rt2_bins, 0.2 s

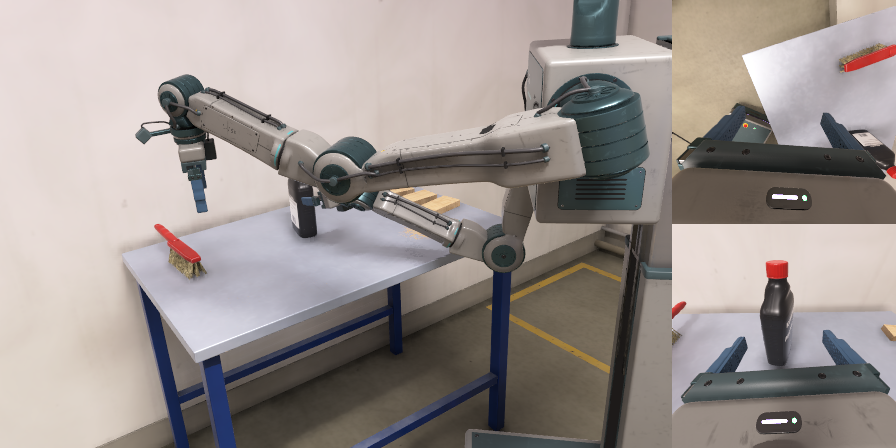R 649 -371 148, 68 -69 -26, -70 -71 8, 110. L 798 47 299, 2 -9 -100, 41 -91 9, 110. Camera 251 1084 680, 23 -90 -38, -97 -22 -7

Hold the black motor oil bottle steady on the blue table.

0 132 128 124 139 131 119 0 126 123 130 135 131 122 0
